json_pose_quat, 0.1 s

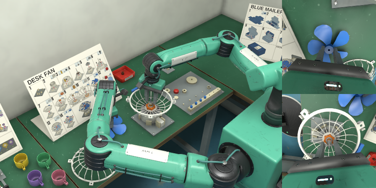R 584 50 120, 0 0 -100, 94 34 0, 30. L 669 234 34, 0 0 -100, -96 28 0, 29. Base. Camera -219 899 1168, 54 -53 -65, -69 -72 1
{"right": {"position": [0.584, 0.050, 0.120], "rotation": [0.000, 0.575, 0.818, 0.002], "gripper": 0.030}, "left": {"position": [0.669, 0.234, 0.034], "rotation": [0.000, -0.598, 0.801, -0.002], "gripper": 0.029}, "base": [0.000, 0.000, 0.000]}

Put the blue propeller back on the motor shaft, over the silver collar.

{"right": {"position": [0.584, 0.049, 0.148], "rotation": [0.000, 0.573, 0.819, 0.002]}, "left": {"rotation": [0.001, -0.598, 0.801, -0.003], "gripper": 0.000}}
